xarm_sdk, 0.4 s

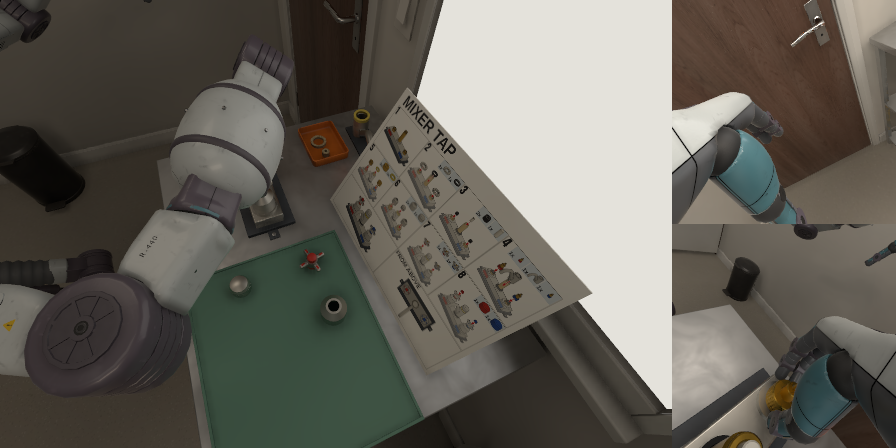R 728 -7 74, 1 1 -100, -39 92 0, 42, tips 21 27 153, 34 89 155, 9 89 154. L 705 475 205, 0 0 -100, -100 0 0, 119, tips 22 14 152, 30 -130 154, 6 -130 154. Base. Camera 691 -611 618, 23 47 -85, 91 -41 2
right.set_servo_cartesian([727.8, -6.6, 73.7, 179.8, 0.4, -157.0])
right.set_gripper_position(299)
right.move_thumb(21.4, 26.8, 153.3)
right.move_index(33.8, 89.0, 154.6)
right.move_middle(9.4, 89.0, 154.2)
left.set_servo_cartesian([705.2, 475.0, 205.3, 179.9, 0.0, -90.0])
left.set_gripper_position(850)
left.move_thumb(21.5, 13.7, 151.9)
left.move_index(29.9, -129.7, 153.6)
left.move_middle(5.8, -130.2, 154.5)
base.move(0.0, 0.0, 0.0)

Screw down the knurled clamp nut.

right.set_servo_cartesian([728.1, -6.0, 73.2, 179.9, 0.3, -158.6])
right.set_gripper_position(242)
right.move_thumb(21.4, 31.8, 153.3)
right.move_index(33.8, 84.0, 154.6)
right.move_middle(9.3, 84.0, 154.2)
left.set_servo_cartesian([705.5, 475.5, 204.8, 179.9, 0.0, -90.0])
base.move(0.0, 0.1, 0.0)
